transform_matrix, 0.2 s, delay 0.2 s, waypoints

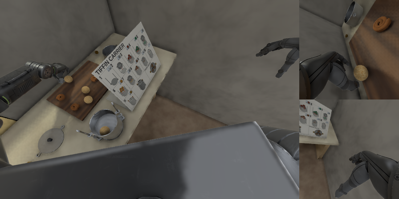R 322 -466 337, 0 0 -100, 100 0 0, 81, tips 13 -11 103, 18 89 104, 3 90 105, -11 90 102, -24 88 86. L 650 434 74, 16 37 -91, -92 40 0, 34, tips 13 -7 104, 13 -72 105, 5 -36 62, -9 -34 55, -18 -33 50. Base. Camera 115 -11 617, 45 -8 -89, -17 -98 0
right matrix: 0.000 1.000 -0.002 0.322 1.000 0.000 0.001 -0.466 0.001 -0.002 -1.000 0.337; gripper: 0.081; thumb: 0.013 -0.011 0.103; index: 0.018 0.089 0.104; middle: 0.003 0.090 0.105; ring: -0.011 0.090 0.102; little: -0.024 0.088 0.086
left matrix: -0.362 -0.918 0.161 0.650 -0.840 0.396 0.371 0.434 -0.405 -0.001 -0.914 0.074; gripper: 0.034; thumb: 0.013 -0.007 0.104; index: 0.013 -0.072 0.105; middle: 0.005 -0.036 0.062; ring: -0.009 -0.034 0.055; little: -0.018 -0.033 0.050
base: 0.000 0.000 0.000

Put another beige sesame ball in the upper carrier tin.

right matrix: 0.000 1.000 -0.002 0.322 1.000 0.000 0.001 -0.466 0.001 -0.002 -1.000 0.336
left matrix: -0.371 -0.915 0.158 0.650 -0.836 0.403 0.371 0.433 -0.404 0.005 -0.915 0.038; gripper: 0.036; thumb: 0.013 -0.006 0.104; middle: 0.005 -0.037 0.062; little: -0.017 -0.033 0.049
